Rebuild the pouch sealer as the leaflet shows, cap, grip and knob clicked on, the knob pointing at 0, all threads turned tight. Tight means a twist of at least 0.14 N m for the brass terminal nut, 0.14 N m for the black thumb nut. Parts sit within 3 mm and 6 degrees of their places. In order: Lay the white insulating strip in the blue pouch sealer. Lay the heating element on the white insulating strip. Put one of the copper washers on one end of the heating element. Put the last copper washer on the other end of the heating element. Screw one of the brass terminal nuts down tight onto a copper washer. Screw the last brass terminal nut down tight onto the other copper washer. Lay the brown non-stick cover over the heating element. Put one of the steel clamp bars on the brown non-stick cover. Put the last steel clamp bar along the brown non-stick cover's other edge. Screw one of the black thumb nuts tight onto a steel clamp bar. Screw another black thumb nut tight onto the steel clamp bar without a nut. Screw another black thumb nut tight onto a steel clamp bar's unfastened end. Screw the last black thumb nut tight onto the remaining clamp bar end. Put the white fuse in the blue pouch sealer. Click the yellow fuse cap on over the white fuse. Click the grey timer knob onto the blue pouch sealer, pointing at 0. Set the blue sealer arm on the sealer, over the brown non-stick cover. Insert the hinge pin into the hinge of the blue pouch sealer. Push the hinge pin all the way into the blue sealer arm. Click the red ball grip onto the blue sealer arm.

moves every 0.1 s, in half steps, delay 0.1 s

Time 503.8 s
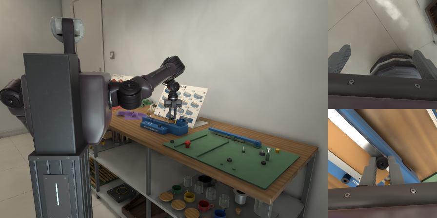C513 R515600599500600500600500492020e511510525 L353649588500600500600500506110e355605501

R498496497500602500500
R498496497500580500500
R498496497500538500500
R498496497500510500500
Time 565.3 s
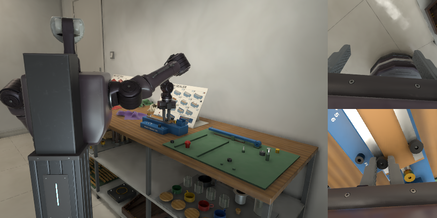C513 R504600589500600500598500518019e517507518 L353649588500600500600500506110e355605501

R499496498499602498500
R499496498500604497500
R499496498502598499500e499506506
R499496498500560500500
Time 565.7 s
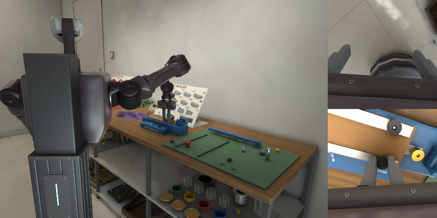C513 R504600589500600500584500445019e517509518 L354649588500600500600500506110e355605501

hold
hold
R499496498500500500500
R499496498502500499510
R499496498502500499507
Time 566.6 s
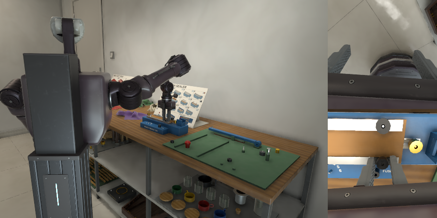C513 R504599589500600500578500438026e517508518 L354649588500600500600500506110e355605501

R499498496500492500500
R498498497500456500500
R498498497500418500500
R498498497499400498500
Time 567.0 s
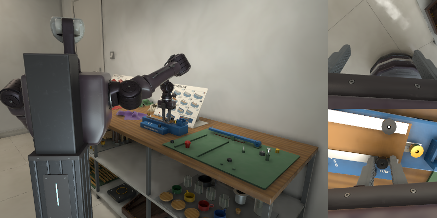C513 R504600589500600500597500475026e516507518 L354649588500600500600500506110e355605501

R498498497499398498500
R498498497500398500500
R499498498500396500500
R499498498500396500500
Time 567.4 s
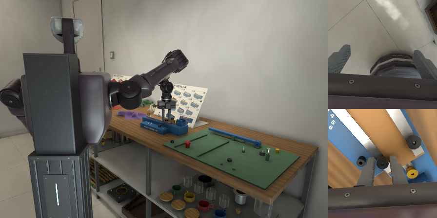C513 R504600589500600500586500551026e513502518 L354649588500600500600500506110e355605501

R499496498500398500500
R498498497500398500500e489492505
R498498497500396500500e495498506
R500498497500396500500e496502505
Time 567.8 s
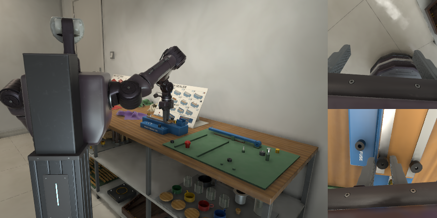C513 R504600589500600500534500594026e511499518 L353649588500600500600500506110e355604501

R500498497500398500500e496502505
R498498497500398500500e495500506
R496496498500396500500e496502505
R499496498500396500500e495502506
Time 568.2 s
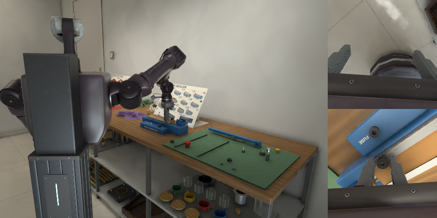C513 R504599589500600500448500586026e511499518 L353649588500600500600500506110e355605501

R499498498500398500500e496502505
R499498498500398500500e499504506
R498498497500396500500e498502507
R499498498500396500500e496502505
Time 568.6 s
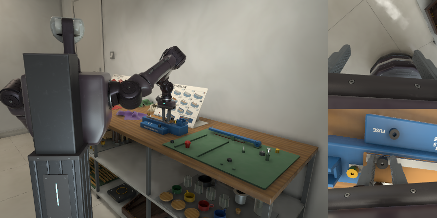C513 R504600589500600500406500534026e511499518 L354649588500600500600500506110e355604501

R499498498500398500500e496502505
R499498498500398500500e495500506
R499498498500396500500e496502505
R498496497500396500500e496502505
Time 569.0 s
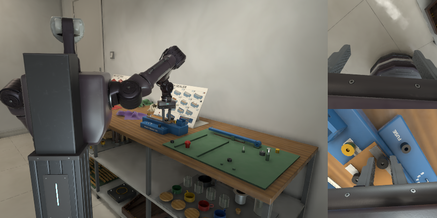C513 R504600589500600500410500457026e511499518 L354649588500600500600500506110e355605501

R498496497500396500500e496502505
R499498498500398500500e499504506
R499498498500398500500e496502508
R500498497498396501500e495502506
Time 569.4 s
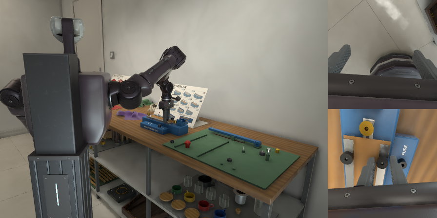C513 R504600589500600500466500406026e511499518 L354649588500600500600500506110e355604501

R498498497500404500500
R498498497500440500500
hold
R499498498
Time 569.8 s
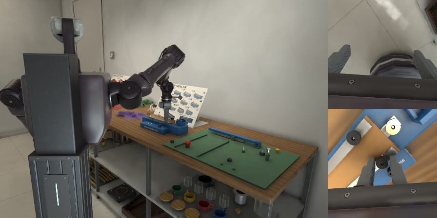C513 R504599589500600500512500401026e510498518 L353649588500600500600500506110e355605501

hold
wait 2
R498498497500500500474
hold
hold
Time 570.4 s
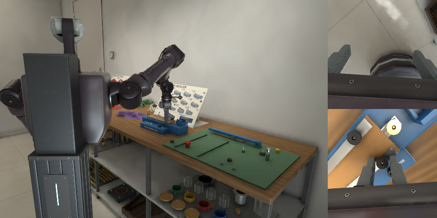C513 R504600589500600500512500401026e509498518 L354649588500600500600500506110e355605501

hold
hold
hold
R499498498500524500500
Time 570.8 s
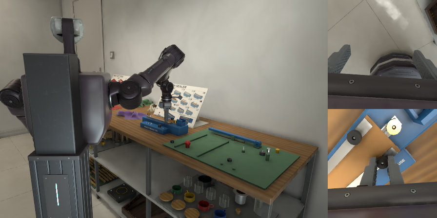C513 R504600589500600500512500401019e509498518 L354649588500600500600500506110e355605501

R499498498500564500500
R499498498502592499500
R499498498502602499500e518526504
R499498498500602500500
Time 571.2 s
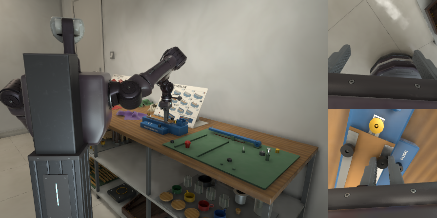C513 R504600589500600500452500412019e513502518 L354649588500600500600500506110e355604501

R498498497500602500500
R498498497502602499500
R498498497502602499500
R498498497500602500500
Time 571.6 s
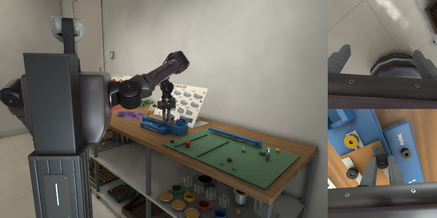C513 R504600589500600500404500470019e516506518 L354649588500600500600500506110e355604501

R498498497500602500500
R498498497500602500500e496504505
R498496497500602500500
R498496497500602500500e493498508
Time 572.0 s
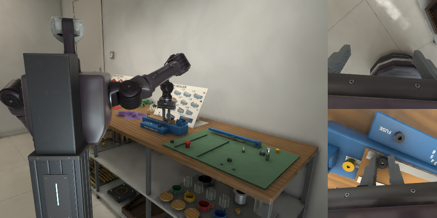C513 R504600589500600500411500546019e517507518 L353649588500600500600500506110e355605501

R498496497500602500500
R498496497500602500500
R498496497499602498500e493498508
R498496497499602498500
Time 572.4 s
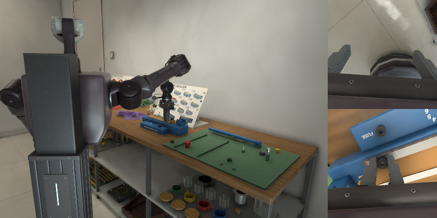C513 R504600589500600500469500595019e517508518 L354649588500600500600500506110e355604501

R498496497500602500500e490494507
R498496497500604500500
R498496497500604500500e493498508
R499496498500604500500
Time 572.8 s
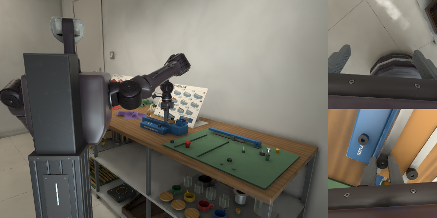C513 R504600589500600500544500590019e517507517 L354649588500600500600500506110e355605501

R499496498500602500500e493500508
R499496498500580500500
R499496498500540500500
R499496498500514500500
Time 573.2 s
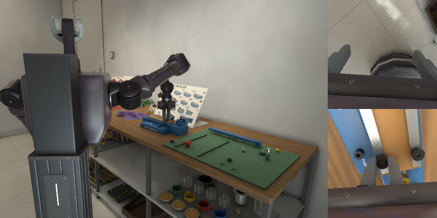C513 R504600589500600500584500554019e516507518 L353649588500600500600500506110e355605501

hold
hold
R498496497500502500510
R498496497500502500507
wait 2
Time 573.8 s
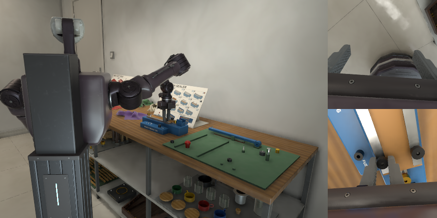C513 R504600589500600500585500553025e516507518 L354649588500600500600500506110e355605501

hold
hold
R500490497
R499472498
R501452494502498499500e488472494
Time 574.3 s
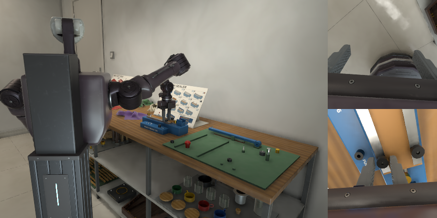C513 R504597589500600500585500552026e516506517 L354649588500600500600500506110e355605501

R505438484502494499500e488460484
R522444462499488498500e502466466
R542466435499480498500e519474444
R554490418500474500500e527480428
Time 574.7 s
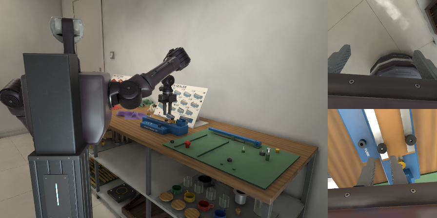C513 R508587583501600500581500558026e518499508 L353649588500600500600500506110e355605501

R557504412500472500500e531490423
R556510410498470501500e526494427
R554510411498470501500e519494427
R554508411499470498500e517500425
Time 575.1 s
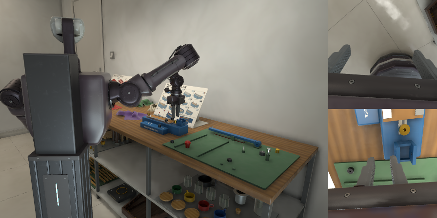C513 R521588565499600500567500575026e525497489 L354649588500600500600500506110e355605501

R556510410499470498500e515504425
R556510410499472498500e504496428
R556510410499472498500e493488433
R556508410499470498500e487486438
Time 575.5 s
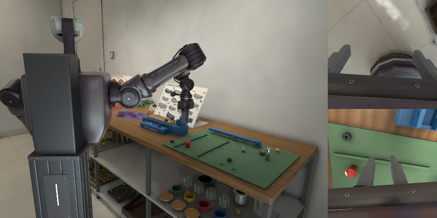C513 R533591546500600500548500588026e526497472 L354649588500600500600500506110e355604501

R557510409499470498500e486490441
R556510410500472500500
R557510412500472500500
R557510412499470498500
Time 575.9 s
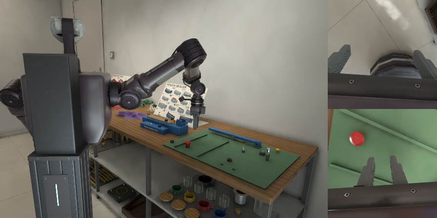C513 R548594524500600500525500597026e522494459 L354649588500600500600500506110e355605502

R555510413499470498500
R555508413500470500500
R556508410500470500500
R556510410499472498500
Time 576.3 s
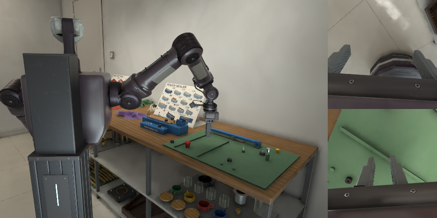C513 R559596508500600500505500600026e517490453 L354649588500600500600500506110e355605502

R555510413499472498500
R551508421500472500500
R544508431500476500500
R535506442500482500500
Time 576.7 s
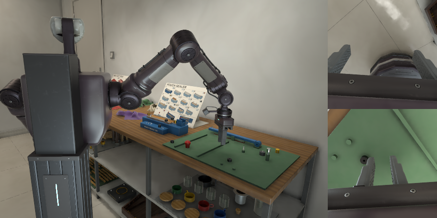C513 R572598490500600500484500599026e516489452 L354649588500600500600500506110e355604502

R525504457502486499500
R514502472500490497500
R505498486499496498500
hold
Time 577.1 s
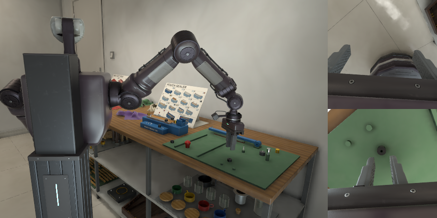C513 R577600482500600500474500597026e516489452 L354649588500600500600500506110e355604502

R498498501
hold
hold
R499510498500500500507
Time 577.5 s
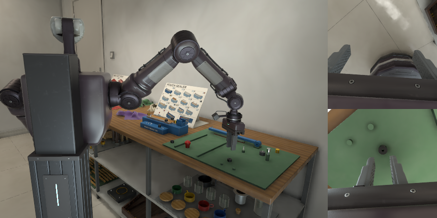C513 R577600482500600500475500597026e516489452 L354649588500600500600500506110e355604502

R497522500
R498528501
R499526498
R499526498
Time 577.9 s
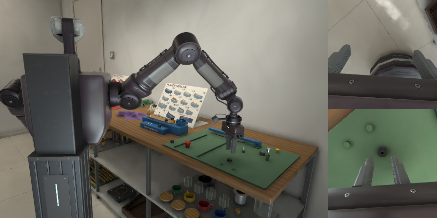C513 R577605483500600500474500597033e519492453 L354649588500600500600500506110e355604502

R499526498
R497528500
R498528497
R498524497
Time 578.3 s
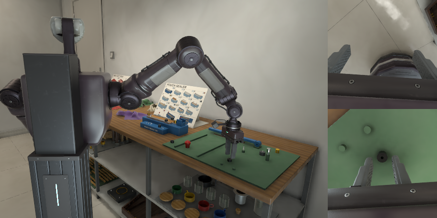C513 R577612482500600499475501597033e522495453 L354649588500600500600500506110e355604502

R497520500
R499512498502500499500
hold
hold
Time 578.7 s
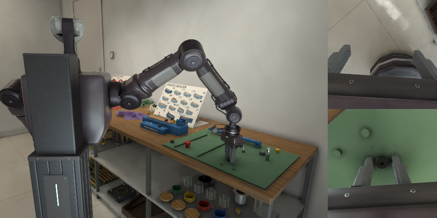C513 R577615482500600500475500597033e523497453 L354649588500600500600500506110e355604502

hold
R499498498500500500467
hold
hold
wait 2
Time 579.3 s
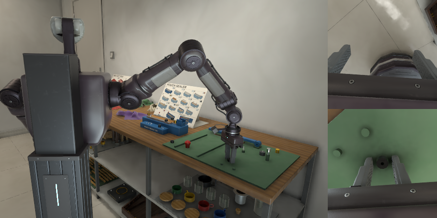C513 R577615482500600500475500597021e523497453 L354649588500600500600500506110e355604502

hold
hold
hold
R499480498
R496460501
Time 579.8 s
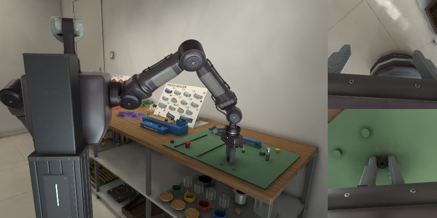C513 R577614482500600500475500597020e522496453 L354649588500600500600500506110e355604502

R487450512500492500500
R476454525500482500500
R467468539500474500500
R458484551500466500500
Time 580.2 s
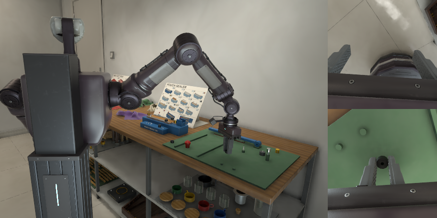C513 R572604488501600500463500593020e518490454 L353649588500600500600500506110e355604502

R453494554500464500500
R454494553501464502500
R454492553501464502500
R456492555500464500500
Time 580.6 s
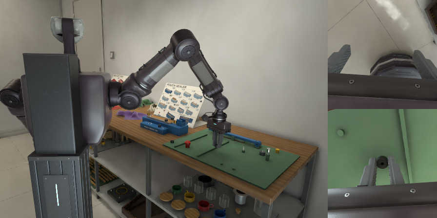C513 R562603500500600500439500579020e516487457 L354649588500600500600500506110e355604502

R453494554500464500500
R453494554501464502500
R454494553501464502500e508504514
R454492553500464500500e516514505
